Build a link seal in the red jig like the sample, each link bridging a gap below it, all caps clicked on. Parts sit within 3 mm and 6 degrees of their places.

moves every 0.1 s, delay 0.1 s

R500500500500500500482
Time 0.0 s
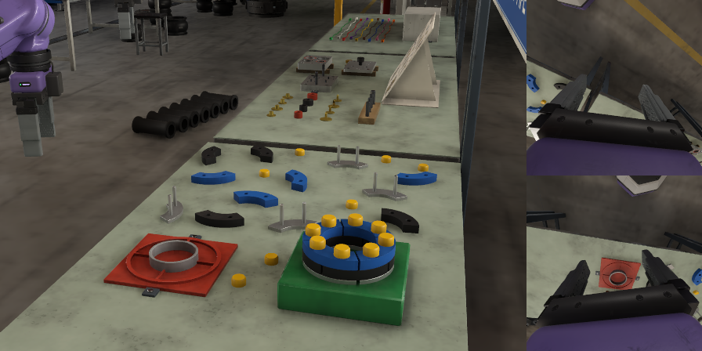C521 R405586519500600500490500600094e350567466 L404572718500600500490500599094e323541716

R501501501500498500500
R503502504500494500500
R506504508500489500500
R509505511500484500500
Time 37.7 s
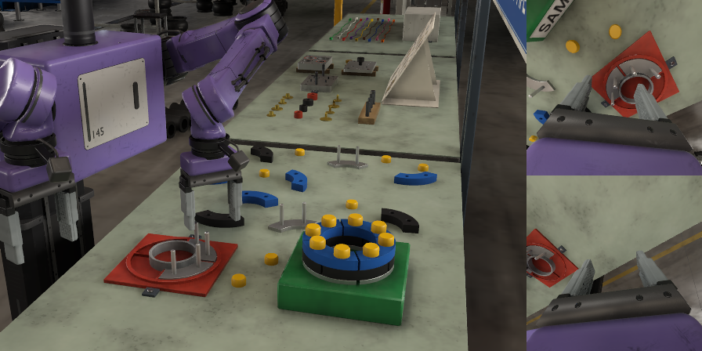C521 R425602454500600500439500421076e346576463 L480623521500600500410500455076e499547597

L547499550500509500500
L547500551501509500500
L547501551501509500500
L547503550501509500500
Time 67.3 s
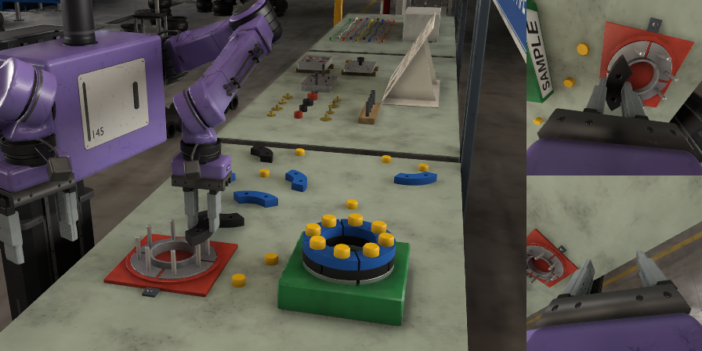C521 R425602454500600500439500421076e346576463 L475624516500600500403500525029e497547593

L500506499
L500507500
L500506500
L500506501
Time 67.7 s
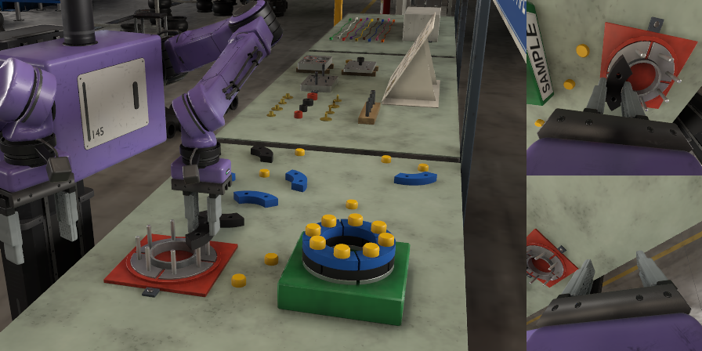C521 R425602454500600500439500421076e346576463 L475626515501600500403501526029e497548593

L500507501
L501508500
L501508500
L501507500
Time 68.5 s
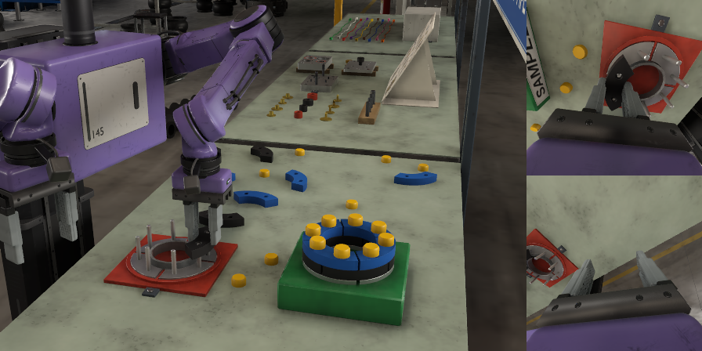C521 R425602454500600500439500421076e346576463 L475631516501600500403501526032e497550592

L500506500
L500507500
L500507501
L500507501
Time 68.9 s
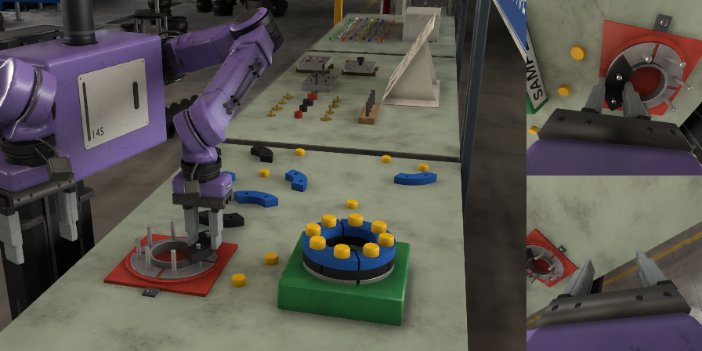C521 R425602454500600500439500421076e346576463 L475633515501600500403500526033e497551592

L500507501
L500506500
L500507500
L500506500
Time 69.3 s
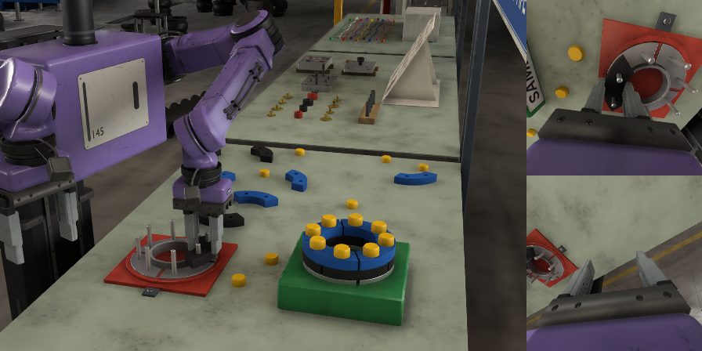C521 R425602454500600500439500421076e346576463 L475635516501600500403501526033e498552591

L500507500
L500505500
hold
hold
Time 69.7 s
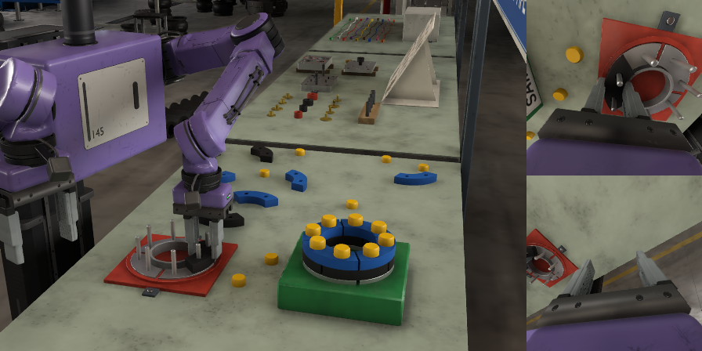C521 R425602454500600500439500421076e346576463 L475637516501600500403501526033e498553591

hold
L500501500500500500510
hold
hold
hold
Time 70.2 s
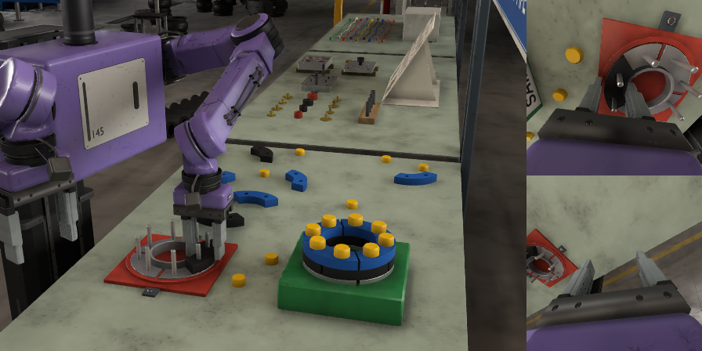C521 R425602454500600500439500421076e346576463 L475637515500600500403500526043e498554591

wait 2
L499493500
L499484501
L500472500
L501466503500500501500
L505468515500498501500
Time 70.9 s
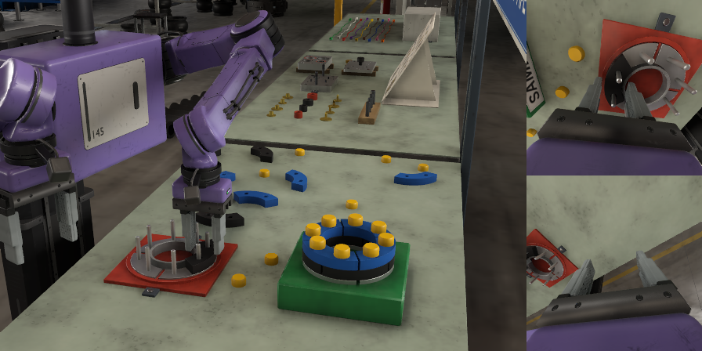C521 R425602454500600500439500421076e346576463 L475632515500600500403500526043e497550592

L509475530500496501513
L515484548500493500500e518480545
L519490561500492500500
L521494568500491500500
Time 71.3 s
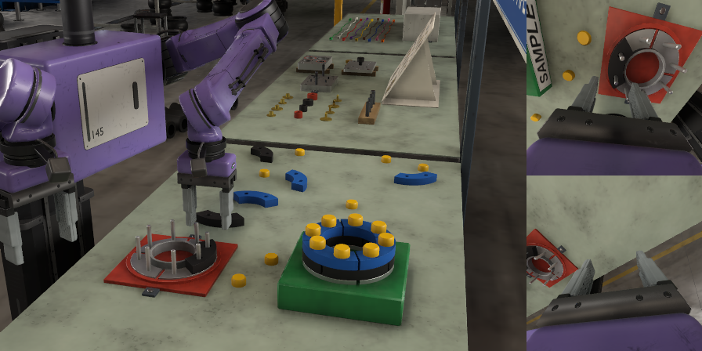C521 R425602454500600500439500421076e346576463 L477624523500600500403500522056e501545600

L521497571500491500500
L521498571501491500500
L521500571501491500500
L522500571501491500500
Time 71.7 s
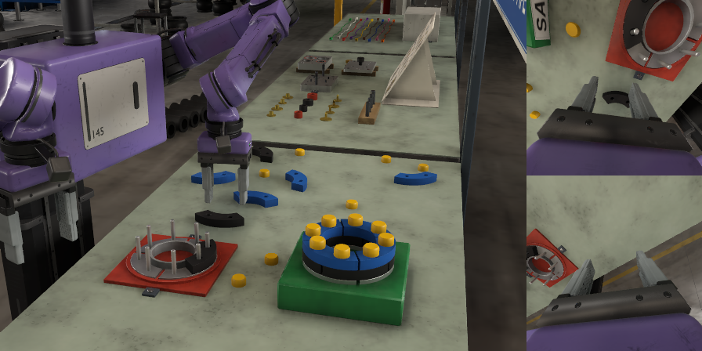C521 R425602454500600500439500421076e346576463 L485622548500600499401500511056e507541628

L522500571501491500500
L522500571501491500500
L521500571501491500500
L521501571501491500500
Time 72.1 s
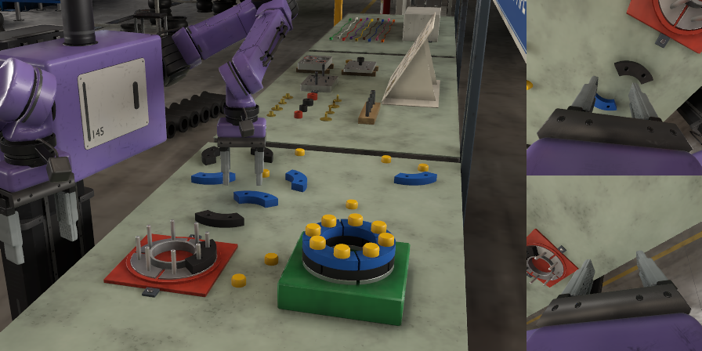C521 R425602454500600500439500421076e346576463 L491622569500600499400500502056e507542648

L521501571501491500500
L522501572501491500500
L522500572501491500500
L521500572502492500500
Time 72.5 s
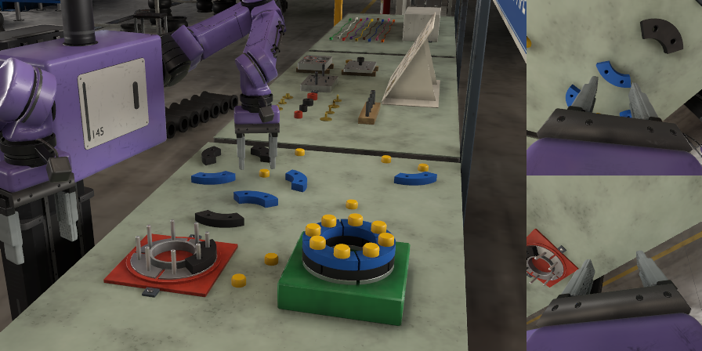C521 R425602454500600500439500421076e346576463 L499622595500600499400500491056e494554681

L518501571502492500500
L515501570501492500500e440603542
L511502570501491501500e435592528
L506503573501490501500
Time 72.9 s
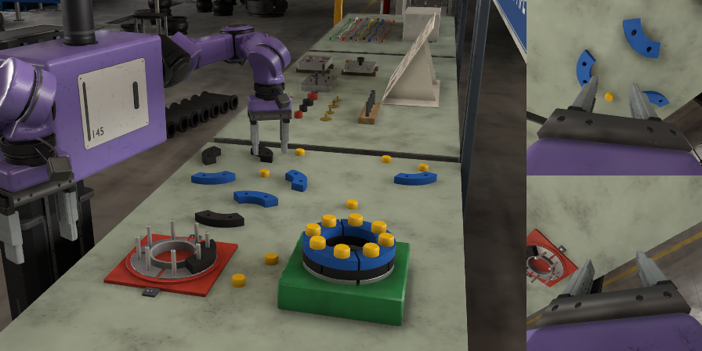C521 R425602454500600500439500421076e346576463 L504622615501600498401500483056e480577696

L502503575502490501500
L498505576502490500500
L494507576503490500500
L490512575503491500500
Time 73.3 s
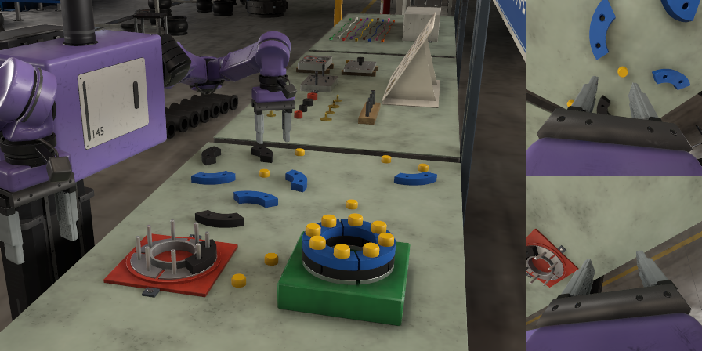C521 R425602454500600500439500421076e346575463 L506623638500600497404499473056e456596701

L488518571503491500500
L488526560502492500500
L490532547502493500500
L494529530501495501500
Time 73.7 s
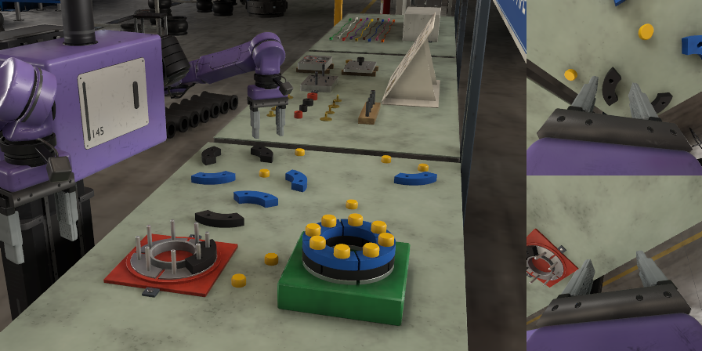C521 R425602454500600500439500421076e346575463 L502628661500600499407500463056e432599701

L497523516501496501500
hold
hold
L500501500
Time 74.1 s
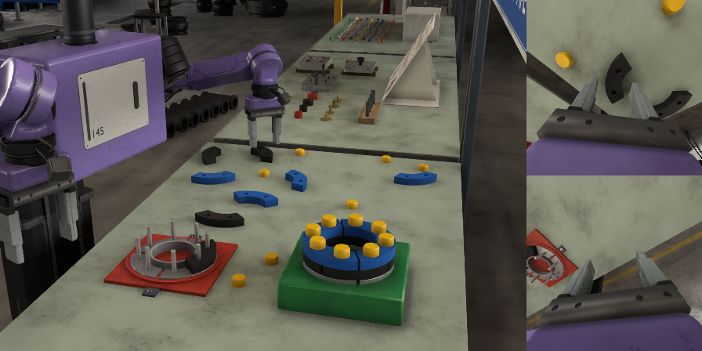C521 R425602454500600500439500421076e346575463 L501636669500600499409499458056e425601699

hold
hold
L500506500
L499512500501499499500e495499499
L499515500e494497500
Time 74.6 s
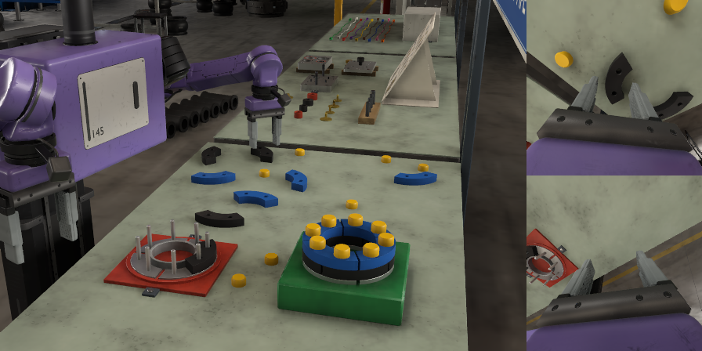C521 R425602454500600500439500421076e346576463 L501637669500600500409500458056e424601698

L499513500e495495501
L500508500
hold
hold
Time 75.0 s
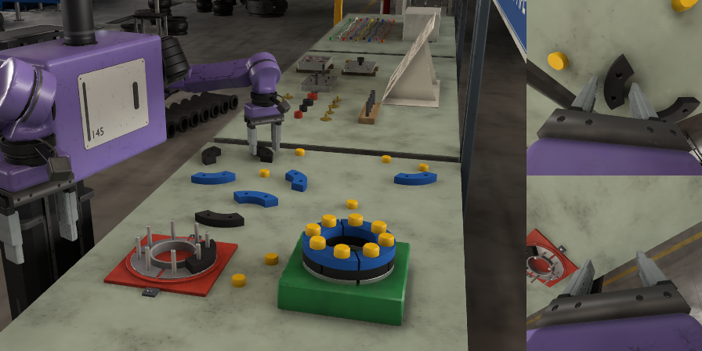C521 R425602454500600500439500421076e346576463 L500641669501600501410501457056e423600699

L500500500500500500460
L500500500500500500460
L500500500500500500460
L500500500500500500490
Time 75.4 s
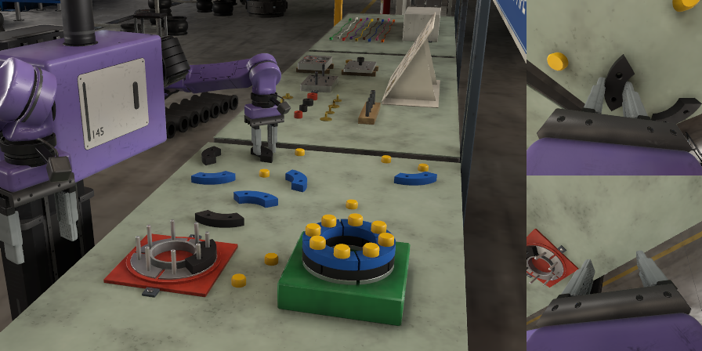C521 R425602454500600500439500421076e346576463 L500642669500600501410501457032e423600699

L500500500500500500490
L500500500500500500490
L500500500500500500490
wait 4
L500491500499499500500
L500481498499498501500
L502466490499495501500
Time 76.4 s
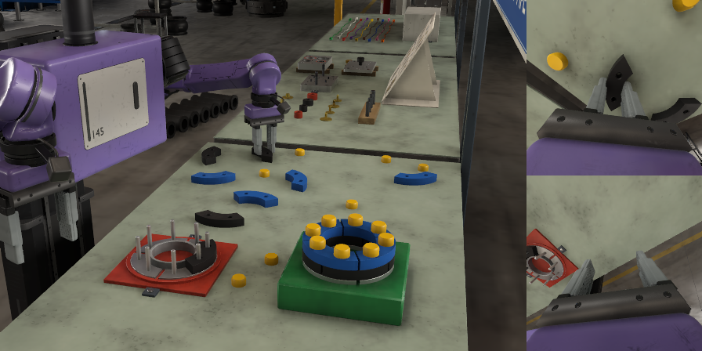C521 R425602454500600500439500421076e346576463 L500641669500600500410501457029e423600699

L504456479500492501500
L508455463500490500500
L511461449500489500500
L513472439500489500500
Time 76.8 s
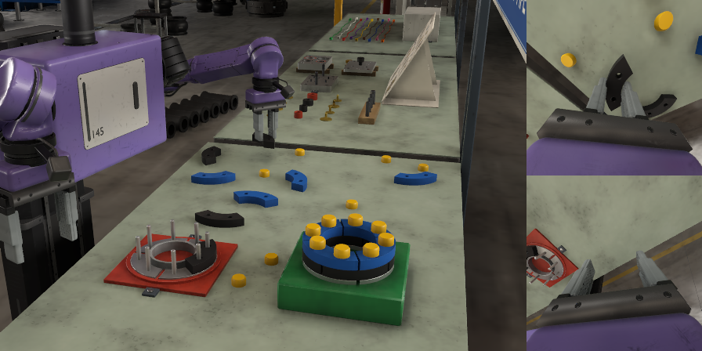C521 R425602454500600500439500421076e346576463 L502627661500600500414500449029e436596703

L513481433500488500500
L510488430499488500500
L506493428499488500500
L499496428499488500500
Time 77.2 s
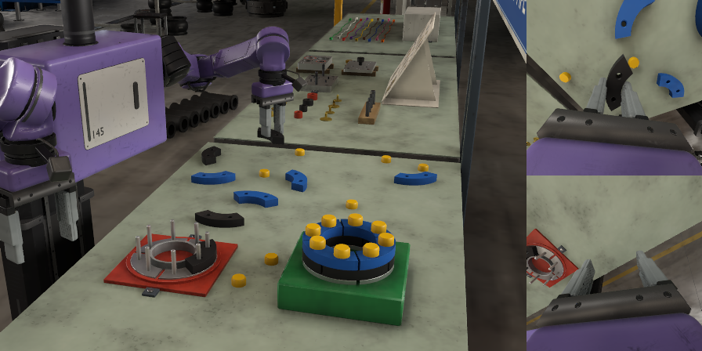C521 R425602454500600500439500421076e346576463 L506621642500600500420500439029e455593702

L494498429499488499500
L487499431499488499500
L481500432499488499500e555406468
L474501434498487500500e547401455
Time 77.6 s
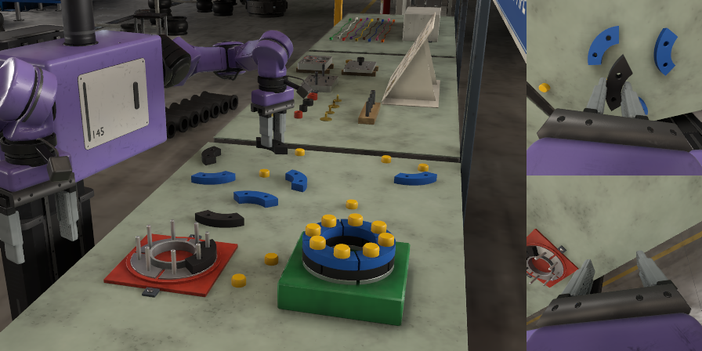C521 R425602454500600500439500421076e346576463 L505620616501600501430502429029e483571694

L468501432498487501500e545418440
L465501432497488502500e540438432
L464501433497488502500
L464501433497488501500
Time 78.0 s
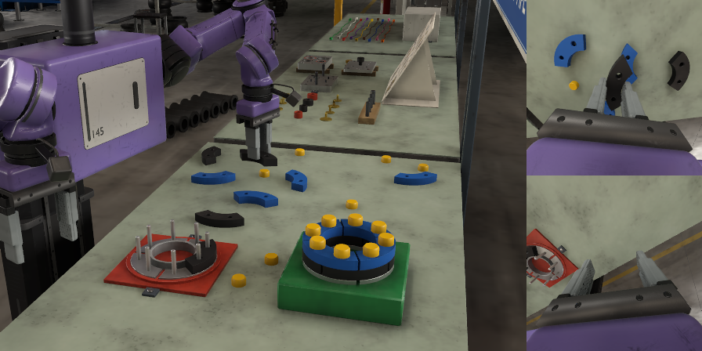C521 R425602454500600500439500421076e346576463 L495620595501600502441502419029e497546673

L464501434498488501500
L464500434498488501500
L464501434498488501500
L464501434498488501500
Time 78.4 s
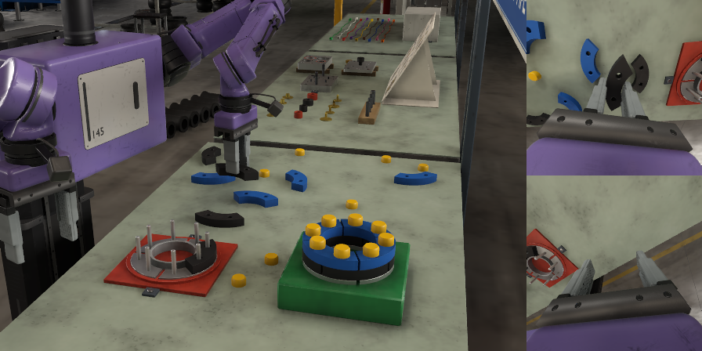C521 R425602454500600500439500421076e346576463 L485620576501600501452502413029e504539653

L464501434498488501500
L465502435498488501500
L466503436498488501500
L468506441499489501500
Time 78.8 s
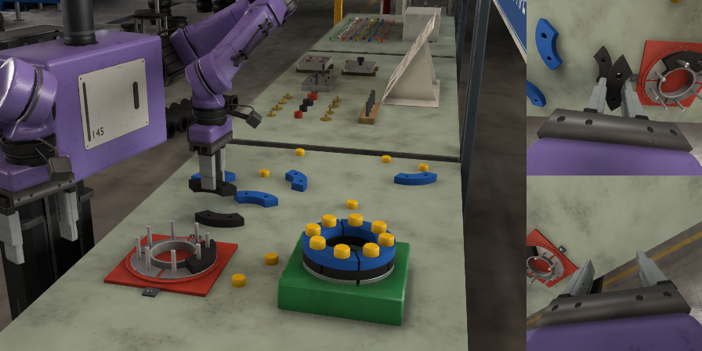C521 R425602454500600500439500421076e346576463 L473620552501600501466501406029e505538621

L472507448499491501500
L480509462499493500500
L489508476
L496506489498497500500
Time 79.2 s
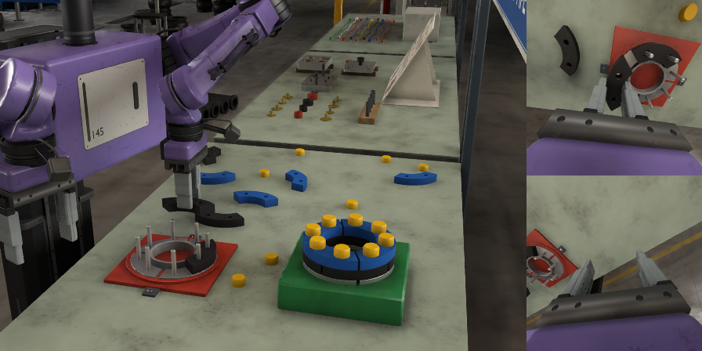C521 R425602454500600500439500421076e346576463 L464623536500600501475501403029e501540605

hold
L500501499
hold
hold
